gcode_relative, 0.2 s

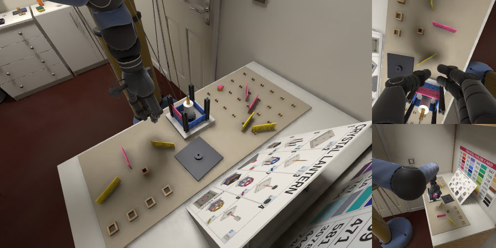R 601 -463 1033, 9 -5 -99, -99 12 -10, 13, tips 0 -18 176, 15 17 178, -15 17 178. Base. Camera 952 -676 1472, -41 45 -79, 80 60 -7

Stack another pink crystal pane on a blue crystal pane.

G91 G1 X-2.1 Y-21.4 Z-7.8 A3.0 B5.2 C-15.6 S12.5
